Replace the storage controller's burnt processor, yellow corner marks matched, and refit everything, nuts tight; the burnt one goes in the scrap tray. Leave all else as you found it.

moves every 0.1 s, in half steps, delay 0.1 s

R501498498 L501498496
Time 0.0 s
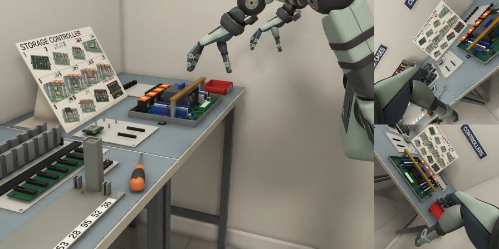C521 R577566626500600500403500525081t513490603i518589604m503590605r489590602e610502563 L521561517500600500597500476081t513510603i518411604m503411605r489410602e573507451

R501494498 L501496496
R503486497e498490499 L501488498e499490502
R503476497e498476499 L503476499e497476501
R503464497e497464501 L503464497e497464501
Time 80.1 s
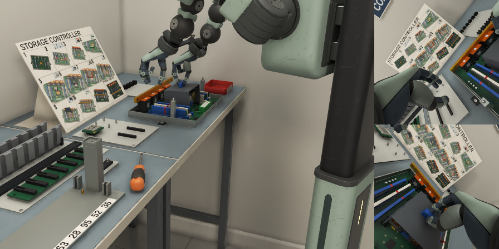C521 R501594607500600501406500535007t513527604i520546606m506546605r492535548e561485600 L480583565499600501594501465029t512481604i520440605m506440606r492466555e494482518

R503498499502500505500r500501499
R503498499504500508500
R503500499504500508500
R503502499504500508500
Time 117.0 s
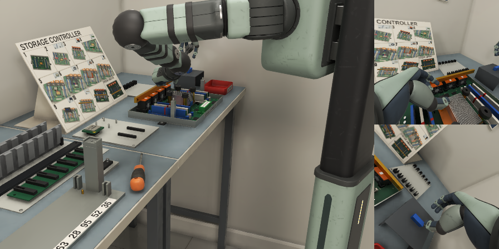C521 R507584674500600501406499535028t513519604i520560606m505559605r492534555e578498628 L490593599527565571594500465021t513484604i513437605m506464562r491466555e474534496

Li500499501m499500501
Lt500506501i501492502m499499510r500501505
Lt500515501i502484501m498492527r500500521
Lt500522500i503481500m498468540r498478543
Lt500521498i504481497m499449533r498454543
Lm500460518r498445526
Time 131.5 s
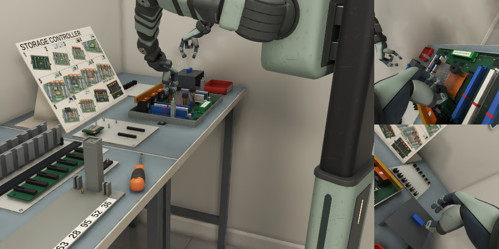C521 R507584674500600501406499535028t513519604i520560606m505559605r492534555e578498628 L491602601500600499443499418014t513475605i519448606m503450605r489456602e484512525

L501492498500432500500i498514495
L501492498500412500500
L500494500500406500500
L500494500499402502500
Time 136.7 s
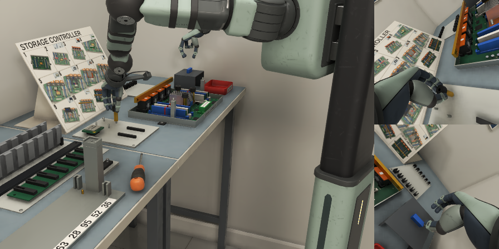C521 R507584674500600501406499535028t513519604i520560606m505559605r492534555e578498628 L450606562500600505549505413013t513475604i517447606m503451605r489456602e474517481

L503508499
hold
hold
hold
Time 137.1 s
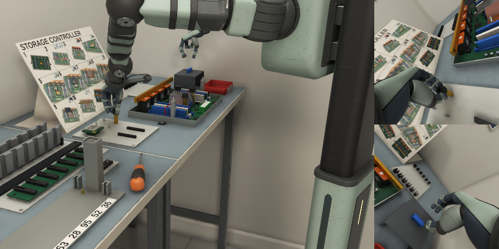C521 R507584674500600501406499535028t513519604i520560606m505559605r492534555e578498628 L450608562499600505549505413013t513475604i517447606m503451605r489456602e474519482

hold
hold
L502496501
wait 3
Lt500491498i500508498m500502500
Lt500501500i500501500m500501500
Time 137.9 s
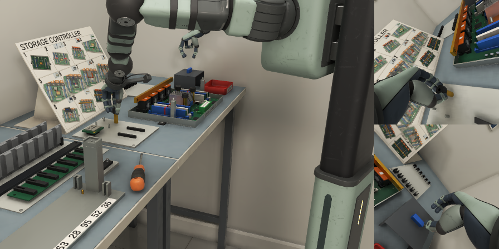C521 R507584674500600501406499535028t513519604i520560606m505559605r492534555e578498628 L450607563499600505549505413013t513475604i517447606m503451605r489456602e474518482

Li500499500m500499500r500499500
hold
Lt500500499i500499500m500498500r500498500
Li500499500m500498500r500498500
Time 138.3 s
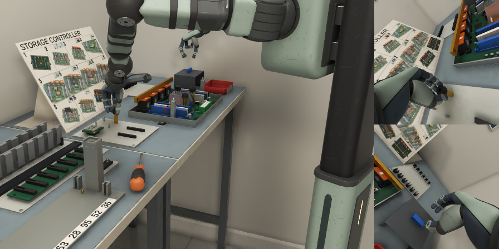C521 R507584674500600501406499535028t513519604i520560606m505559605r492534555e578498628 L450607563499600505549505413017t512477605i518445606m503450605r489455602e474518482

Lt500504500i499495500m500494500r500494500
Lt500508500i499491499m500490500r500491500
Lt500506500i500494499m500492500r500487500
Lt500502500i501497499
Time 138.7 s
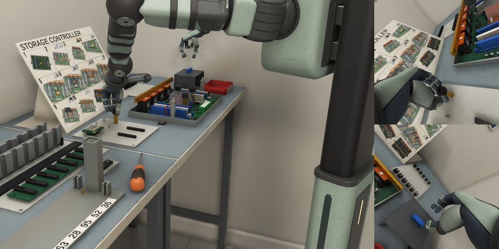C521 R507584674500600501406499535028t513519604i520560606m505559605r492534555e578498628 L450607563499600505549505413028t512482604i517440606m503442605r489448602e474518482

Li501501499r500493500
Li500501500
L503490499m501500500
L503476499
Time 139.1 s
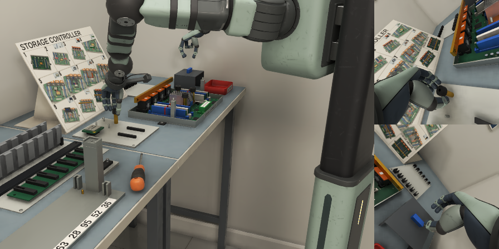C521 R507584674500600501406499535028t513519604i520560606m505559605r492534555e578498628 L450607563499600505549505413030t512482604i518439605m503440605r489439602e474518482

L509454505498502499500
L519432513498506499500
L538434529500514500500e503472510
L563460549498524499500e500482534
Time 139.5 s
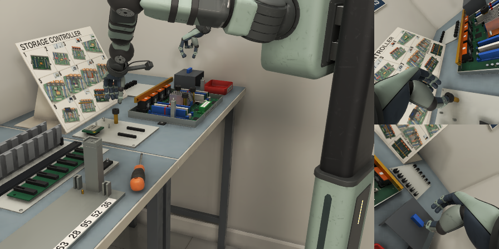C521 R507584674500600501406499535028t513519604i520560606m505559605r492534555e578498628 L452596565500600505546504411030t512482604i517439606m504440605r489439602e475513481

L579486564497530501500e498490557
L585496570497532501500e499494570
L587500571498534499500e502496573
L584500568498534499500e507496573
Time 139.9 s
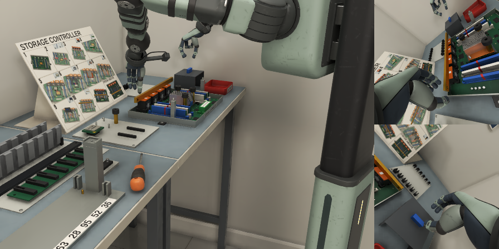C521 R507584674500600501406499535028t513519604i520560606m505559605r492534555e578498628 L469593579500600502525502403030t512482604i517439606m504440605r489439602e475510491

L584498566499534502500e511498574
L586498568499534502500e516500578
L586498568498532499500e519506580
L586500568498532499500
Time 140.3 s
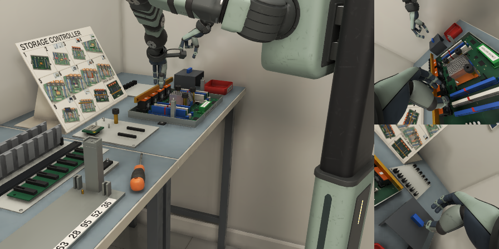C521 R507584674500600501406499535028t513519604i520560606m505559605r492534555e578498628 L487593594500600501499501400030t512482604i517439606m504440605r489439602e477509507

L582500567499532502500
L584498568499534502500
L576508558499530502500
L560528546499524502500
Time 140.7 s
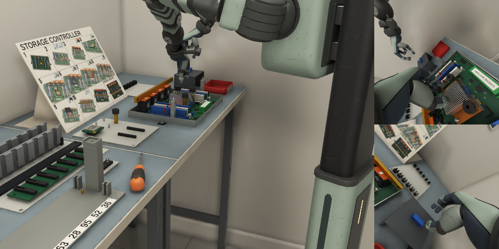C521 R507584674500600501406499535028t513519604i520560606m505559605r492534555e578498628 L505593610500600500474499403030t512482604i517439606m504440605r489439602e484509525

L538538529500516500500
L517538511
L501528498
L498512495
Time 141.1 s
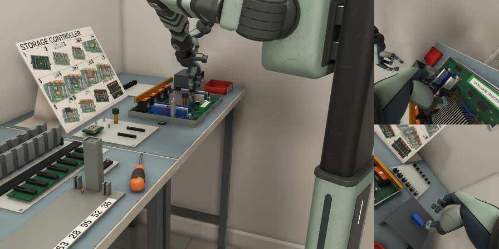C521 R507584674500600501406499535028t513519604i520560606m505559605r492534555e578498628 L512602615499600499465499406030t512482604i517439606m504440605r489439602e489515535

L500500496502500501500
hold
hold
hold
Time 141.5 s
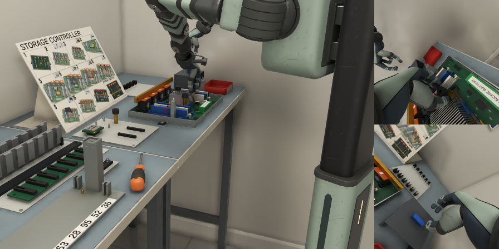C521 R507584674500600501406499535028t513519604i520560606m505559605r492534555e578498628 L512602615499600499465499406030t512482604i517439606m504440605r489439602e489516535

hold
hold
L498498495
hold
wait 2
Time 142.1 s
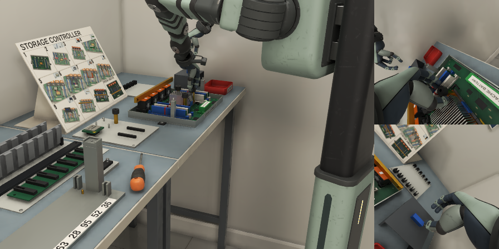C521 R507584674500600501406499535028t513519604i520560606m505559605r492534555e578498628 L511602615499600500465499406030t512482604i517439606m504440605r489439602e489516534

L489498502496500492500
L478498507495500485500
L485500518495500490500
L504498525
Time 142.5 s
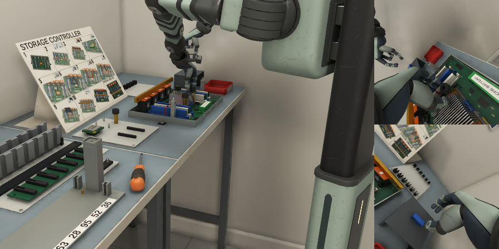C521 R507584674500600501406499535028t513519604i520560606m505559605r492534555e578498628 L508602616506600497465499406030t512482604i517439606m504440605r489439602e489517535

L544498502e507506509
L571498469e493500491
L554498441t506498501
L513496437t509493501
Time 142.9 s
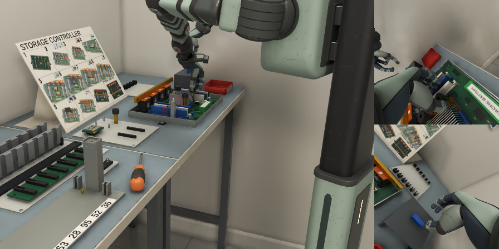C521 R507584674500600501406499535028t513519604i520560606m505559605r492534555e578498628 L517602615506600496464498407033t509485604i517439606m504440605r489439602e490518536

L450496473t503498500
L416500518t500499500
L441502549r500507499
L492502557m499505499
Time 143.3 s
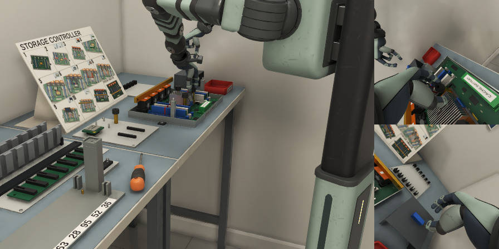C521 R508584674499600501406499535028t513519604i520560606m505559605r492534555e579498628 L508602613506600496464499407032t513482605i518436606m504437605r489438602e487517532

L550500521r500501500
L578496474
L558494441t504499500r500499500e477494470
L513494437t509495500e467498456
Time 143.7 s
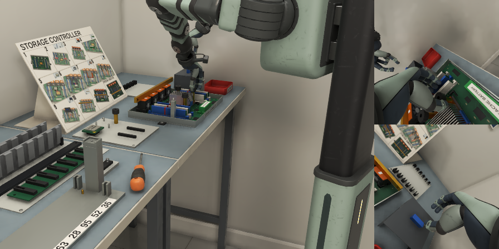C521 R506584674500600501406499535028t513519604i520560606m505559605r492534555e578498628 L517602615506600496464498407033t509485605i517439606m503440605r489440602e490517536

L448498472t503498500
L416500520t501500500
L439504550t499500500r499507499
L492502557
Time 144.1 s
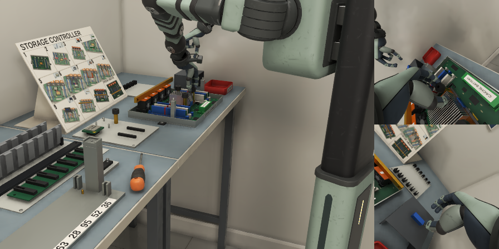C521 R508584674500600501406499535028t513519604i520560606m505559605r492534555e579498628 L508602613506600496464499407033t513482605i518436606m504438605r490438602e487517531

L552498521m500501500r500501500
L578496474
L557494440
L513494437t508494500
